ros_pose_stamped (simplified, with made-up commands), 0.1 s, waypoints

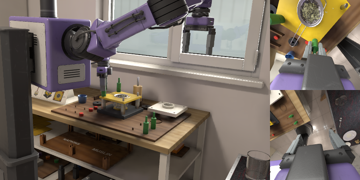R 450 -399 420, 0 0 -100, 0 -100 0, 94. L 446 171 152, 2 -3 -100, -79 -61 0, 23. Base. Camera -449 -992 515, 68 69 -24, 72 -69 4
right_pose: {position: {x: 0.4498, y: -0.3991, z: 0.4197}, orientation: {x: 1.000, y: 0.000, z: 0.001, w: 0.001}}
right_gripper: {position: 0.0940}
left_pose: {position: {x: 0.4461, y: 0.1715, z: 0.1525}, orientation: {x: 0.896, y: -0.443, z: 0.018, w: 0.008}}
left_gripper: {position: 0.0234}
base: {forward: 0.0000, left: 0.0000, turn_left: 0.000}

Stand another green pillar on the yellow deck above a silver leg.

right_pose: {position: {x: 0.4505, y: -0.3997, z: 0.4190}, orientation: {x: 1.000, y: 0.000, z: 0.000, w: 0.000}}
left_pose: {position: {x: 0.4464, y: 0.1713, z: 0.1491}, orientation: {x: 0.896, y: -0.443, z: 0.018, w: 0.008}}
left_gripper: {position: 0.0004}
